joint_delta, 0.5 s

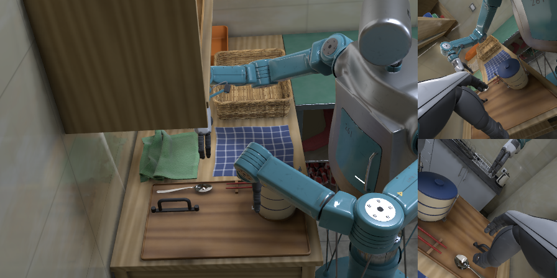R joints 46 47 -23 97 83 -88 -39, 485 -270 198, -1 0 -100, 38 92 0, 55, tips 15 14 125, 21 82 126, 4 87 125. L joints 96 30 -84 91 114 -68 -42, 460 37 274, 0 0 -100, 17 98 0, 96, tips 15 12 123, 21 -103 125, 4 -106 125. Torso joints 336. Base. Camera 805 916 1221, -21 -75 -63, -94 32 -7

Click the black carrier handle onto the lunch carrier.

R568404441322443530401485t500511499i500490500m500490500 L500500500500500500499500t500500500i500498499m500501500 B500500500
